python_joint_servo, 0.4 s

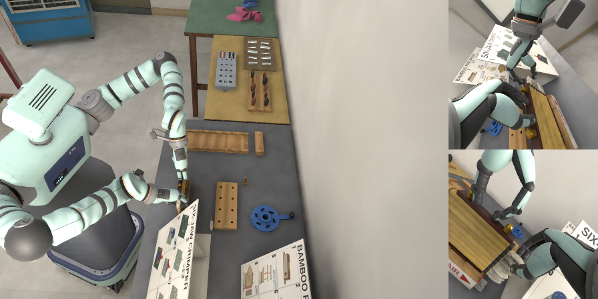R joints 132 45 -107 113 66 -56 117, 545 41 137, 19 17 -97, 91 35 24, 20, tips 13 23 104, 17 56 105, 3 55 105. L joints 119 78 -88 115 119 -61 30, 511 134 172, -4 4 -100, -64 77 6, 21, tips 12 -23 105, 18 -56 105, 4 -56 105. Torso joints 139. Base. Camera 837 -374 1063, -20 59 -78, 93 37 5
right.servo_j([2.311, 0.787, -1.860, 1.979, 1.158, -0.975, 2.042])
right.gripper.move(0.020)
right.move_thumb(0.013, 0.023, 0.104)
right.move_index(0.017, 0.056, 0.105)
right.move_middle(0.003, 0.055, 0.105)
left.servo_j([2.070, 1.358, -1.533, 2.014, 2.084, -1.067, 0.523])
left.gripper.move(0.021)
left.move_thumb(0.012, -0.023, 0.105)
left.move_index(0.018, -0.056, 0.105)
left.move_middle(0.004, -0.056, 0.105)
torso.move(0.139)
base.move(0.000, 0.000, 0.000)

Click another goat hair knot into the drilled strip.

right.servo_j([2.357, 0.827, -1.852, 2.002, 1.220, -0.973, 2.001])
right.gripper.move(0.021)
right.move_thumb(0.012, 0.022, 0.104)
right.move_index(0.017, 0.056, 0.106)
right.move_middle(0.003, 0.056, 0.105)
left.servo_j([2.096, 1.352, -1.521, 1.991, 2.134, -1.115, 0.514])
left.gripper.move(0.027)
left.move_index(0.019, -0.068, 0.106)
left.move_middle(0.004, -0.057, 0.105)
